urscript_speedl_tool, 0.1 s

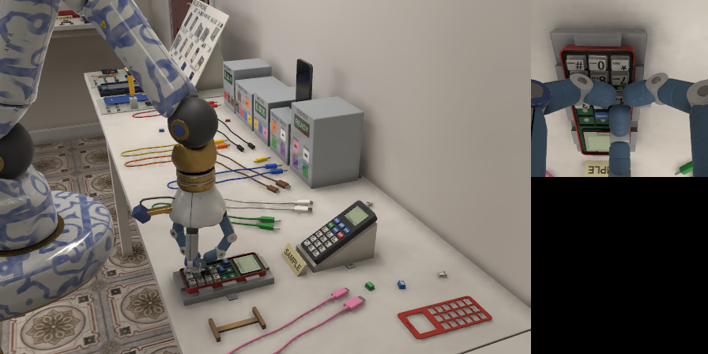R -107 532 735, 0 100 -1, 13 1 99, 8, tips 0 -12 132, 10 6 132, -11 6 132. Base. Camera 567, 0 45 89, 100 0 0

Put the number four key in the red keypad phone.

speedl(in_tool([0.001, 0.005, 0.021, 0.00, 0.00, 0.00]), a=5)
rq_move(255)
set_thumb([0.000, 0.000, 0.000])
set_index([0.000, 0.000, 0.000])
set_middle([0.000, 0.000, 0.000])
set_base([0.000, 0.000, 0.00])
